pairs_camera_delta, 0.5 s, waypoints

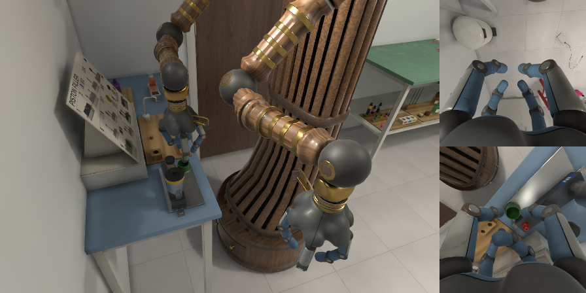R -133 16 958, -1 77 63, -95 20 -26, 0, tips 0 -39 179, 38 0 179, 0 -26 114, -38 0 180. L 206 243 640, -1 76 65, 49 -56 67, 40, tips 0 30 179, 30 0 179, 0 -30 179, -30 0 179. Base. Camera 1514, 2 -77 -63

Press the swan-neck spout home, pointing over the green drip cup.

R: position x=+1 y=-16 z=-13 rotation rx=+0.3 ry=+0.1 rz=-0.1 thumb thumb_x=+0 thumb_y=+0 thumb_z=+0 index index_x=+0 index_y=+0 index_z=+0 middle middle_x=+0 middle_y=+0 middle_z=+0 ring ring_x=+0 ring_y=+0 ring_z=+0 | L: position x=+0 y=+0 z=+0 grip=+1 thumb thumb_x=+0 thumb_y=+0 thumb_z=+0 index index_x=+0 index_y=+0 index_z=+0 middle middle_x=+0 middle_y=+0 middle_z=+0 ring ring_x=+0 ring_y=+0 ring_z=+0 | base forward=+0 left=+0 turn_left=+0.0
